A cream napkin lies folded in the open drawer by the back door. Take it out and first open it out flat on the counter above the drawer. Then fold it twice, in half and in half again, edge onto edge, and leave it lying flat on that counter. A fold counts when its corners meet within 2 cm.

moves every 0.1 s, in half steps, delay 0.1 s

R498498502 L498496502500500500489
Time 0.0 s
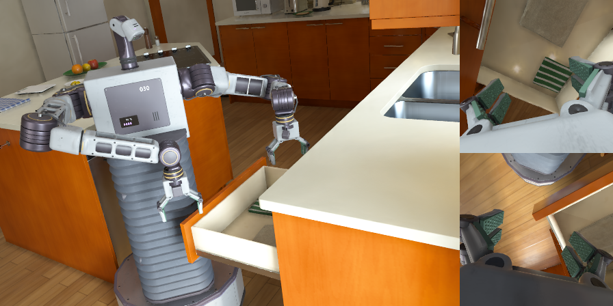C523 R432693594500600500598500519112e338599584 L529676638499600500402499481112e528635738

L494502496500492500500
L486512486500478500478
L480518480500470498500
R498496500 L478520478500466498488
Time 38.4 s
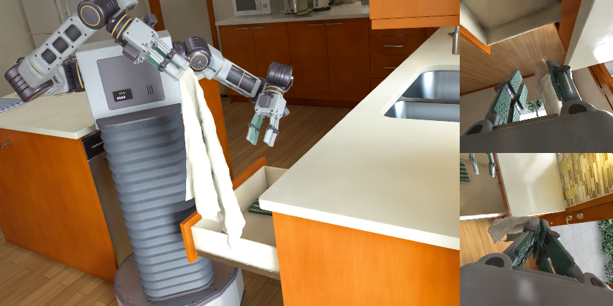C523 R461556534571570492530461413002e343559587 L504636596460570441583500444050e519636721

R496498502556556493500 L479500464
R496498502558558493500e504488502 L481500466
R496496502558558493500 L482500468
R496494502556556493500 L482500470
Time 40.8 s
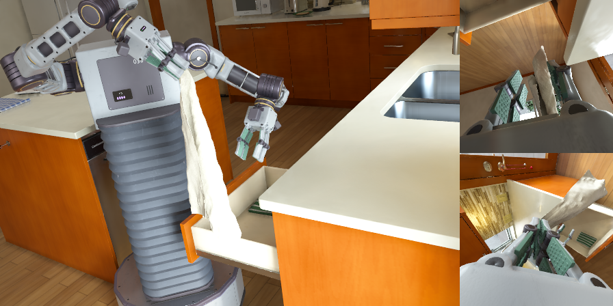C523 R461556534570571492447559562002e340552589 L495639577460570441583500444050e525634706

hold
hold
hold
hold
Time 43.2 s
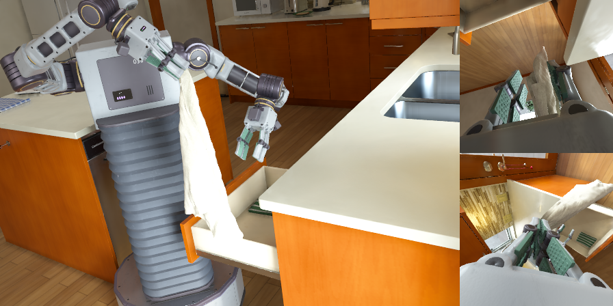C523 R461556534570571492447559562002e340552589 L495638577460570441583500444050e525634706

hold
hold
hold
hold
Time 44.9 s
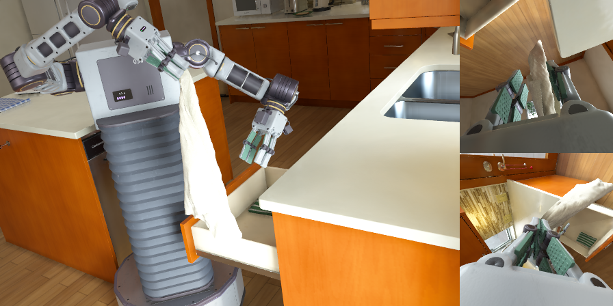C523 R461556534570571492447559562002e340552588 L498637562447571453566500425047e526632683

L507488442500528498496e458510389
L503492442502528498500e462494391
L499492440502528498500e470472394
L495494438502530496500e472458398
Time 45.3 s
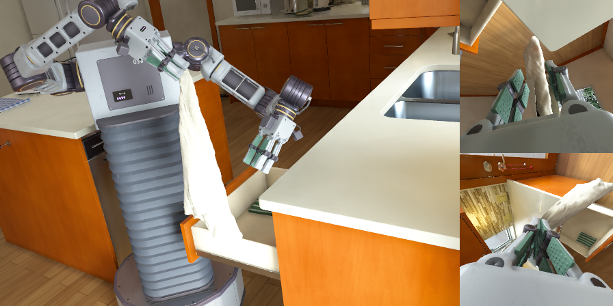C523 R461556533570571492447559562002e340552589 L500635548439572467548501412043e518631660

L491496438500530496500
L483500438500526498500
L477504440500522498500
L473508444500520496500
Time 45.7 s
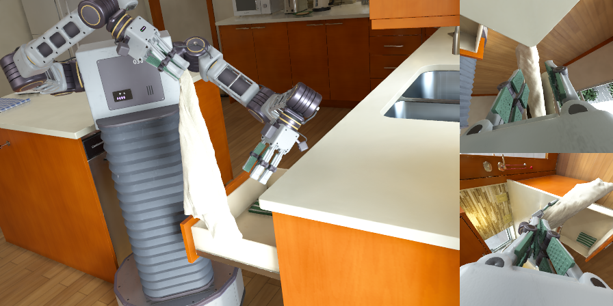C523 R461556534570571492447559562002e340552589 L497636534434573481528501404043e511620641

L471510450498518496500
L469510454498516498500
L471510462500514498500
L476508468500512498500
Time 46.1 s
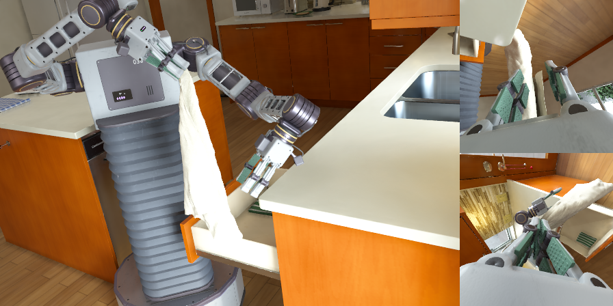C523 R461556534570571492447559562002e340552589 L491639524433574490515501401043e502608627

L476506474498510498500
L484502486
L492500500
hold
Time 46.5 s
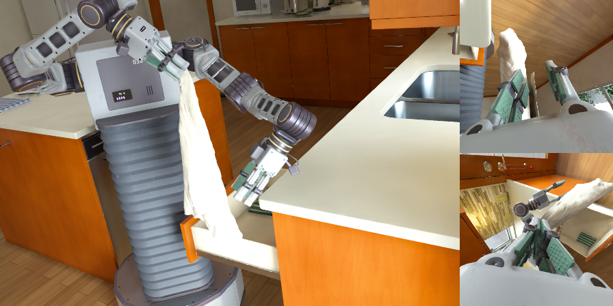C523 R460556533570571492447559562002e340552589 L488640519433574493510500400043e497601621

hold
hold
hold
L494494506
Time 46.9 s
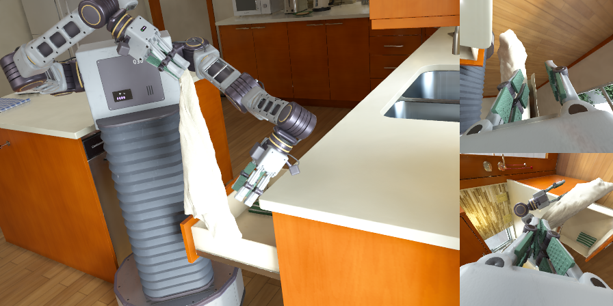C523 R461556534570571492447559562002e340552589 L489640520433574493510500401043e497601621

L492494510
hold
hold
hold
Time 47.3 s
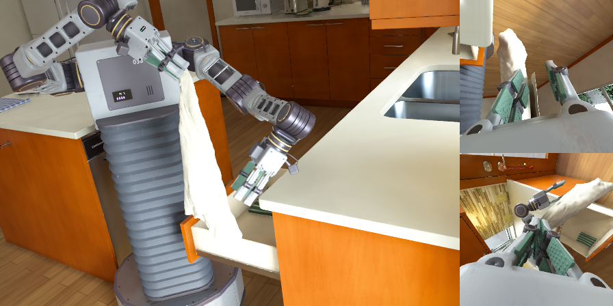C523 R461556534570571492447559562002e340552589 L488640520433574493511500401043e498603622

hold
L472502504500508500496
L450508507500514500493
L442508509500514500500
L450506511
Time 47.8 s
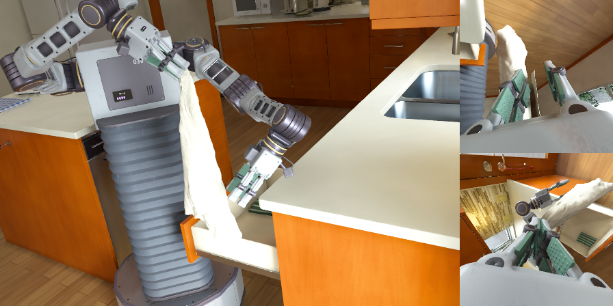C523 R461556534570571492447559562002e340552589 L482641520433574497504500400036e494604620

L452502513500502500500
L460502515
L474500510
L490498506500500500497
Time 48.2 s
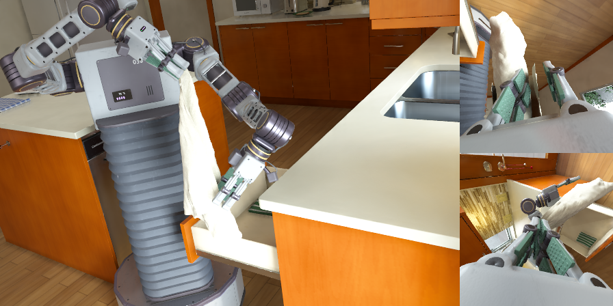C523 R461556534570571492447559562002e340552589 L473643522433574499502500400036e494611623

hold
L498496504500500500465
hold
hold
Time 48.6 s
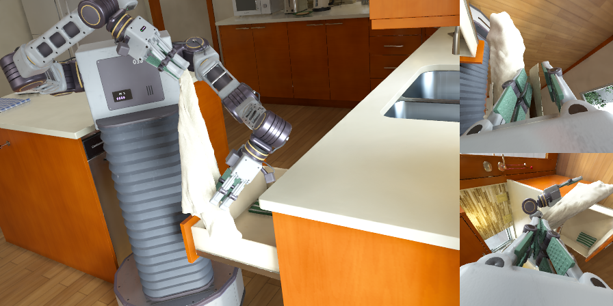C523 R461556534570571492447559562002e340552589 L473643522433574499502500400017e494610623

L496496504
hold
hold
hold
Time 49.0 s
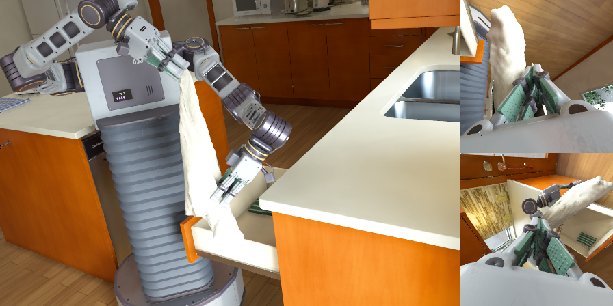C523 R461556534570571492447559562002e340552589 L472643522433574499502500400002e494611623

hold
L498496502
L500496502
hold
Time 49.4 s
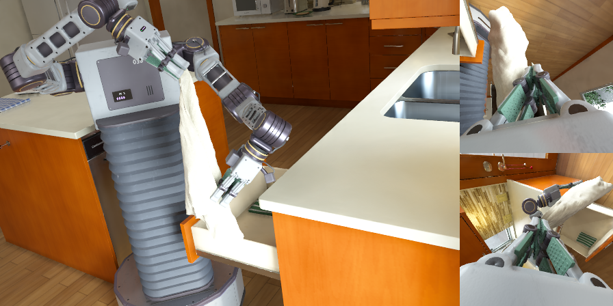C523 R461556534570571492447559562002e340552589 L473643522433574499502500400002e494610622

hold
hold
hold
hold
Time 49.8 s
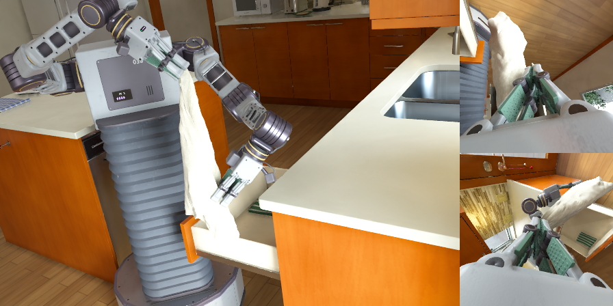C523 R461556534570571492447559562002e340552589 L473643522433574499502500400002e494610622

hold
hold
hold
hold
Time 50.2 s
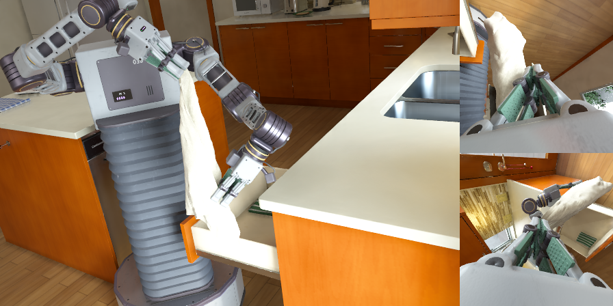C523 R461556534570571492447559562002e340552589 L473643522433574499502500400002e494610623

hold
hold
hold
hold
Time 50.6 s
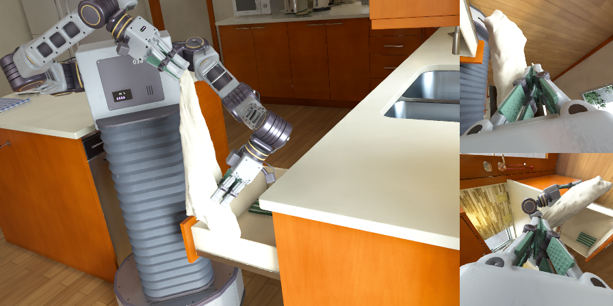C523 R461556534570571492447559562002e340552589 L473643522433574499502500400002e494610623

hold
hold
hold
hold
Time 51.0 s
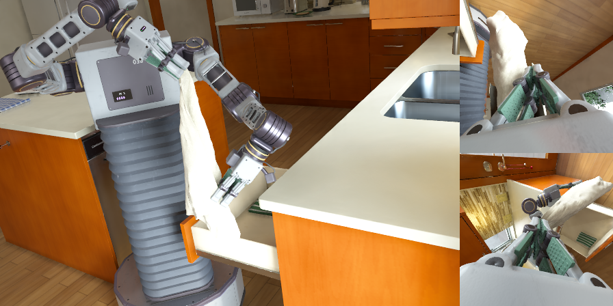C523 R461556534570571492447559562002e340552589 L473643522433574499502500400002e494610623

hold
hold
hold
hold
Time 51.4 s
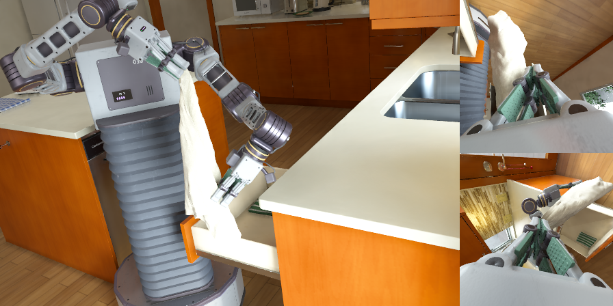C523 R461556534570571492447559562002e340552589 L473643522433574499502500400002e494610623

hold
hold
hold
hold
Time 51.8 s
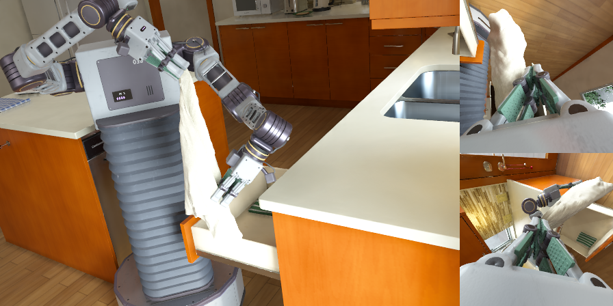C523 R461556534570571492447559562002e340552589 L473643522433574499502500400002e494610623

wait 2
R494498504 L498496504500502498500
R480500512490492500500 L504494506496504488500
R466504521478482500500 L512490508492506478500
R460504525472478500500 L520484508490508474500
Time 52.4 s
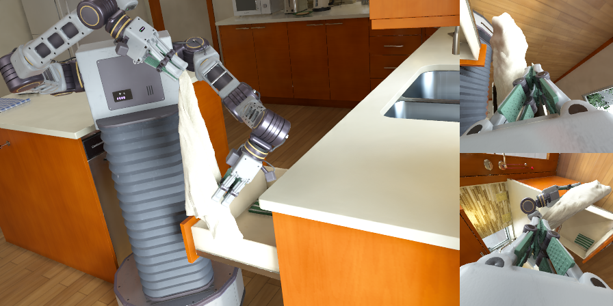C523 R458557535570570491444563553002e334553588 L475643522439579498499497400002e495610623

R464504523472478500500 L522482506490510474500
R472502516474478500500 L530480500490510472500
R478504512474476502500 L536476495490510470500
R482504508472476502500 L540470493490510470500
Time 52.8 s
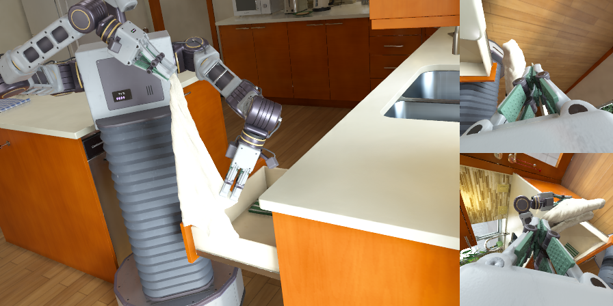C523 R451558539572569488436571529002e325556587 L481639522457590495490490401002e498607624

R484504506472478500500 L544468491488510468500
R488502504472478500500 L548466487488510468500
R492500502472478502500 L550462485488510468500e508458492
R496500496472478502500 L554458483487510466500
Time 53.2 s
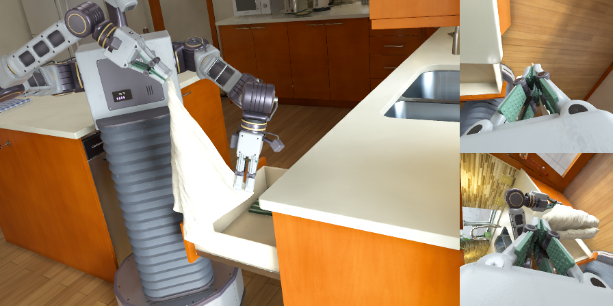C523 R449559539573567486433574502002e322558587 L492632519478597490480485403002e501601623

R500502494472478500500 L558456481487510466500
R502504492472478500500 L558454479485512466500
R504506490470478500500 L560454477485512464500
R508506488470478500500 L562454477487510464500
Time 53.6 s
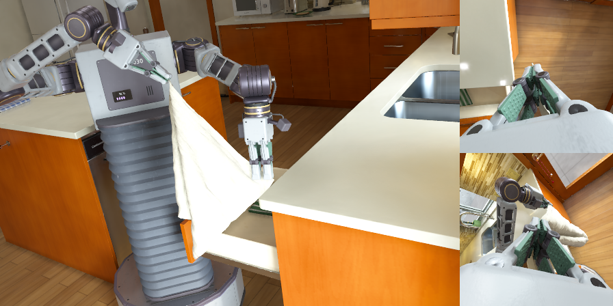C523 R450561537575565484434571476002e322560586 L505623513502598481468482407002e503594623

R510506486472478500500 L562452477487510466500
R512510484472478500500 L560450477485512466500
R512512484472478500500 L560450477485512464500
R514514484472480500500 L558452479485510464500
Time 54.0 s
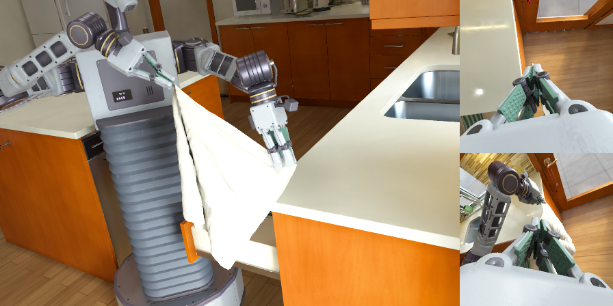C523 R453564533577562484439563451002e324564585 L519613507524592471456484412002e504588622

R514516486472480500500 L556454479487510466500
R514518484472478500500 L554454479487512466500
R514520484472478500500 L550456481487512466500
R518524484470478500500 L550458483485510466500
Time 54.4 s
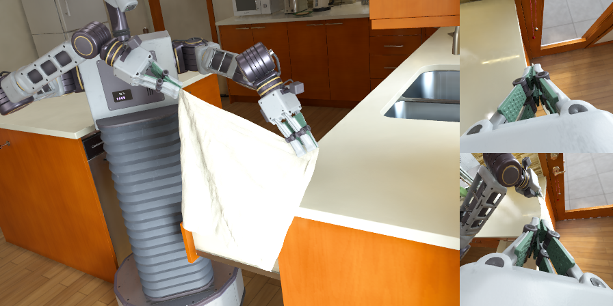C523 R457568529579559484449550430002e328568585 L531604502543581460445488417002e506585624

R518526484470478500500 L548462483485510466500
R516530484472478500500 L546464485487510466500e510494508
R516532486472478500500 L540466485488512468500
R516536486472478500500 L540468489488510468500
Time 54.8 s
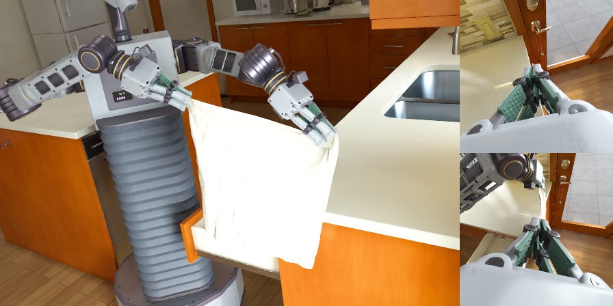C523 R462575525581556485462532414002e332573584 L542597498557564449437495423002e510584627

R518536486472478500500 L538474491490510472500
R518538488472480500500 L534476489494506482500
R516540488470480500500 L532478490
R516542488470478500500 L528478492498500498500
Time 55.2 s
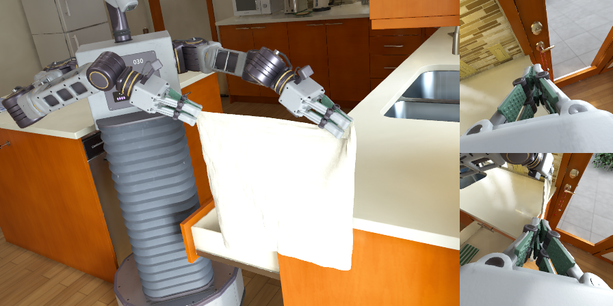C523 R467585521583554487476512404002e337579584 L550593495563554444433500426002e511584627

R514538490474480500500 L524482496
R508524496484488500500 L514488500
R500506502494496500500
hold
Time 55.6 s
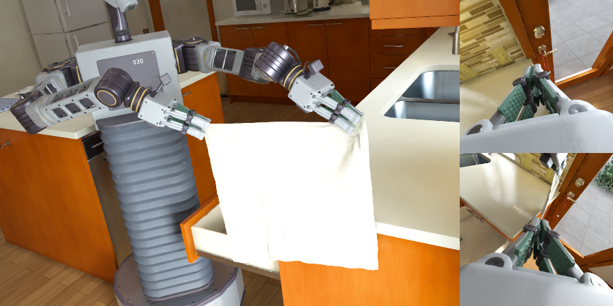C523 R469591520584553488486500401002e340583584 L554591494563553443433500426002e510582626

hold
L498496504
hold
R496496502
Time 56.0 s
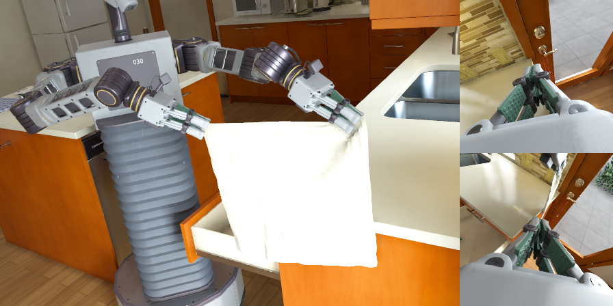C523 R469591520584553488486500401002e340583584 L554591494563553443433500426002e510582626

hold
hold
hold
hold
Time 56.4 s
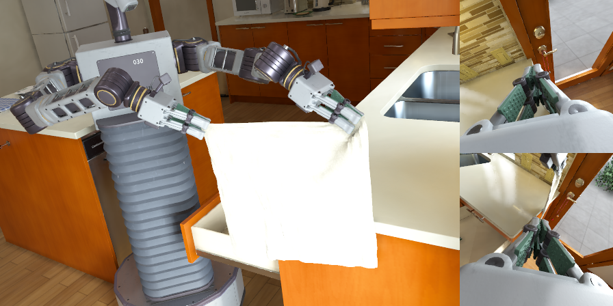C523 R469591520584553488486500401002e340583584 L554591494563553443433500426002e510582626

hold
hold
hold
hold
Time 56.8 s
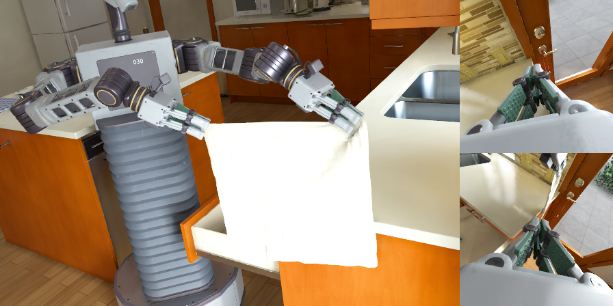C523 R469591519584553488486500401002e340583584 L554591494563553443433500426002e510582626

hold
hold
hold
hold
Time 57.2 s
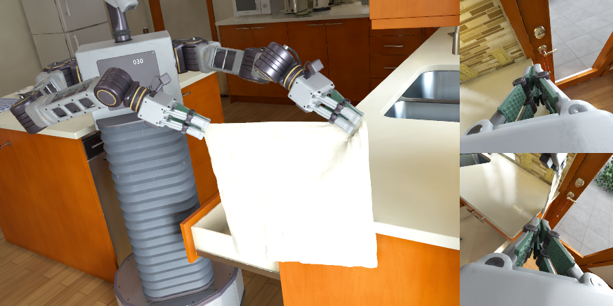C523 R469591520584553488486500401002e340583584 L554591494563553443433500426002e510582626

hold
hold
hold
hold
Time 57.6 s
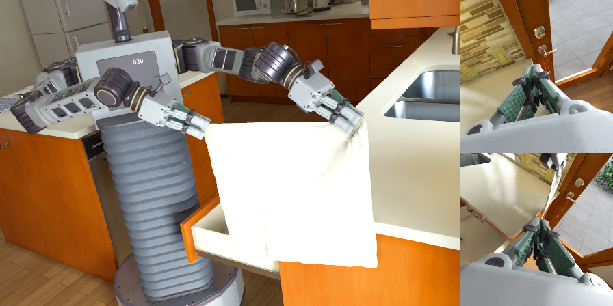C523 R469591520584553488486500401002e340583584 L554591494563553443433500426002e510582626

hold
hold
hold
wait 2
Re504484500
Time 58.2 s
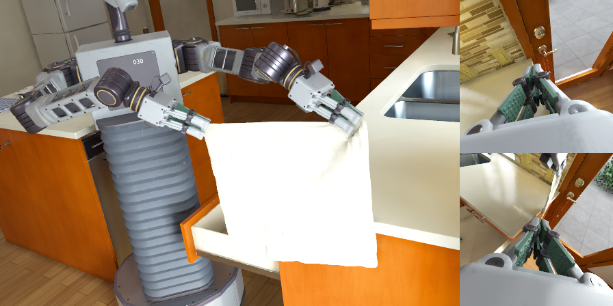C523 R469591520584553488486500401002e340583584 L554591494563553443433500426002e510582626

hold
Re504482500
R498498504 L500498504
R508510500498500498500e516498502 L514510504494496504500
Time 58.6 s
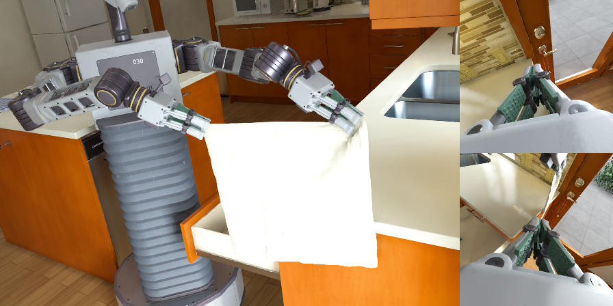C523 R469590519584553488486500401002e339579584 L554591494563553443433500426002e510582626

R522530500498502496500 L530530506488490508500
R534540495498502494500 L542540507484486512500
R540544495498502492500 L548542509482484512500
R542550499498502490500 L548548513480484514500
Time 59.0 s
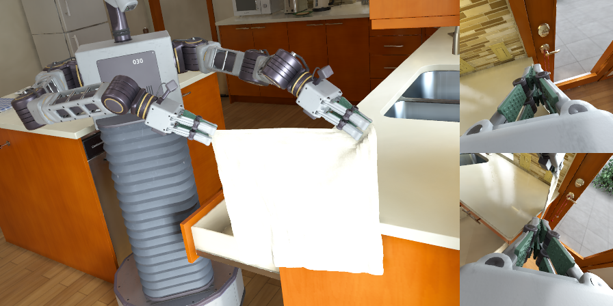C523 R475598518586550487485500401002e345583585 L561597495564553444440488421002e510585627

R544552501498504490500 L550550517478484514500
R546554505498504490500 L554550521476482514500
R550556509496502490500 L556556525476482516500
R554562517490500492500 L556560529474484516500
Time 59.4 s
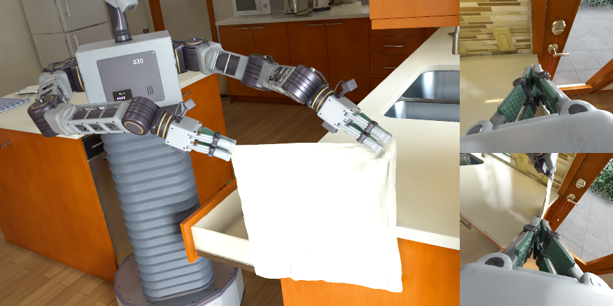C523 R486610518589544485483500401002e355591588 L573610498565551444453469417002e513591629

R556562525484498496500 L558560531472488516500
R557560535482498498500 L559560535470490516500e520528526
R557560545482496498500 L561558545470490516500
R555556553482496498500 L559550553470492516500
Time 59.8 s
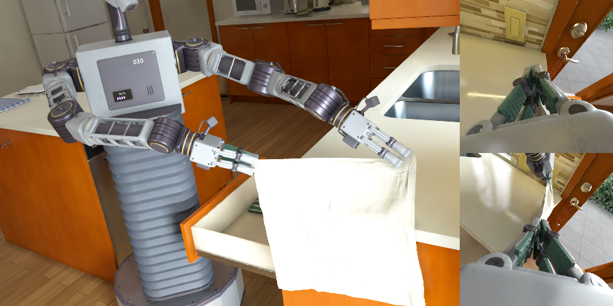C523 R499624523590540482485490402002e365599593 L586624504564548439466447422002e519598638

R555552563482496498500 L557548561470492516500
R551544569482494498500 L553542567474494514500
R547538577484494500500 L549536573478498512500
R543528583486492500500 L545526575482502512500
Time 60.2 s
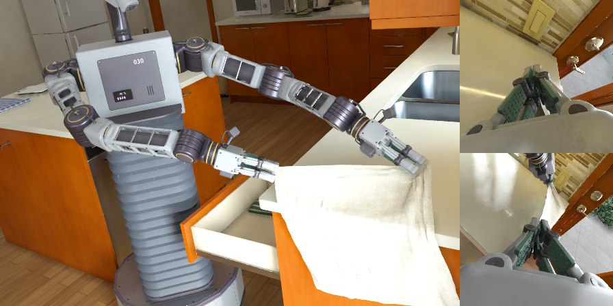C523 R512635536591537481489478403002e372604598 L599635517561543434477429433002e528606653

R541522585488492498500 L543520577482502510500
R539518589488492498500 L541516581482500510500
R535514585488492498500 L537514579484502510500e527496568
R533510587490492498500e522504516 L533510577488502508500
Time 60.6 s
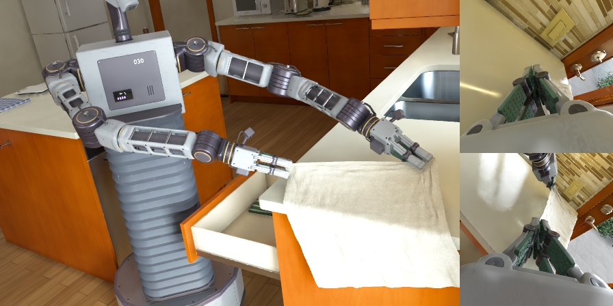C523 R521641553592534483494470405002e375606601 L608641533557539428483420443002e536608670

R529508586492494498500e524496512 L531508576492504504500
R523506574494496500500e520492512 L525506566494504504500
R519502564494496500500e520496512 L521502556
R515502562496496498500e516510514 L519502552496502502500
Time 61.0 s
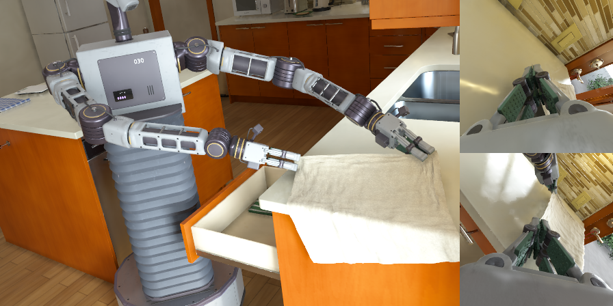C523 R529644568593533485497464407002e379604603 L615643548554537424485416448002e540604683

R515502562496496498500 L519504552496502502500
R517502566494496498500 L519502556496502502500
R517502562 L517502556496502502500
R513500550496498498500 L515502546496502502500
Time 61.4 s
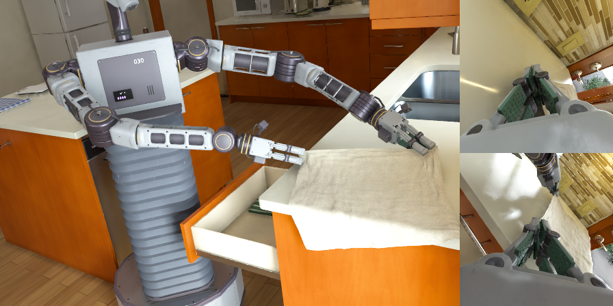C523 R534645580594531486499461408002e381613608 L620645559552536423486414451002e542599692

R504498530 L504500524
L498498508
L494496500
hold
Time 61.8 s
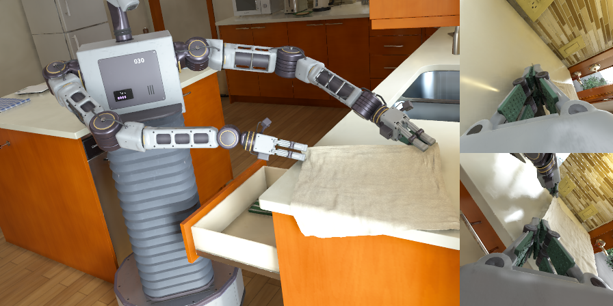C523 R536646585594531486499460408002e382615610 L623646564551535422486413452002e542598693

hold
hold
hold
hold
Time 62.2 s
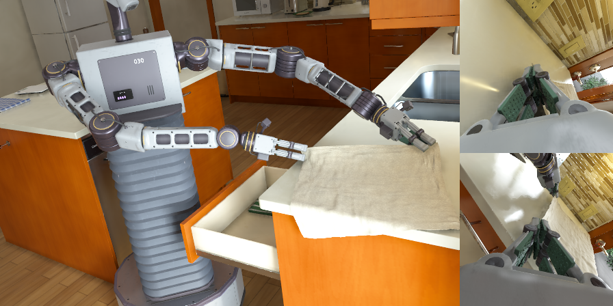C523 R536646585594531486499460408002e382615610 L623646564551535422486413452002e542598694

R494496504
hold
hold
R494496504498498500514 L494496502500500500512
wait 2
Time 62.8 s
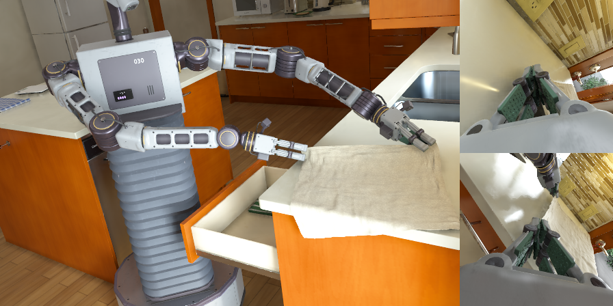C523 R536646585594531487500460408005e382614609 L623645564551535422487413452010e543598693

R494496504500500500500
hold
hold
R486494510 L490494514
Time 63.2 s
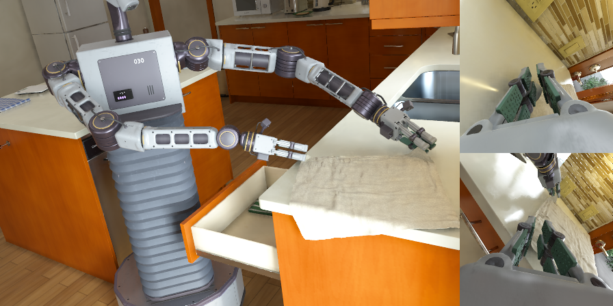C523 R535646585594531487500460408016e382614609 L623646564551536422487413452014e542598693

R470492516 L484490532502502498503
R454490519502500500504 L479480546506502498507
R448486513504502500500 L469470550510504498500
R452484507506504498500 L467464543512504498507
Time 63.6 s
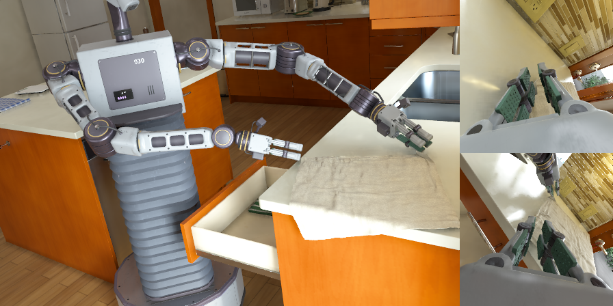C523 R529644587594531487500461408018e372622607 L620643570550538422485415449021e544590702

R466486503510506496500 L470462528514506498500
R478490498512508496500 L476464514516506498500
R482492496512508498500 L478464508516506498500
R482490496514510498500 L476464506516506498508
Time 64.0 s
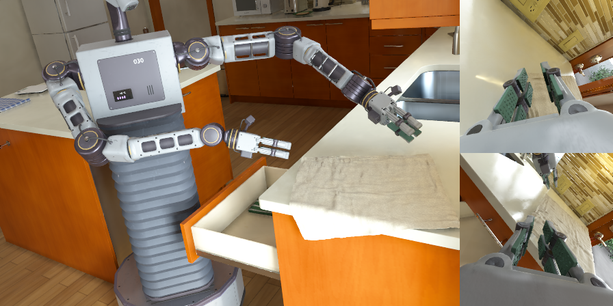C523 R522642587594530484494468406020e367628608 L616636575548545425482421441028e544580706

R474486492518514496500 L466456499522508496500
R466482487524516494500 L454452491528512496507
R462480483526518494500e484526514 L442464473532514496500
R466480485526516494500e488522514 L435480451532512496507
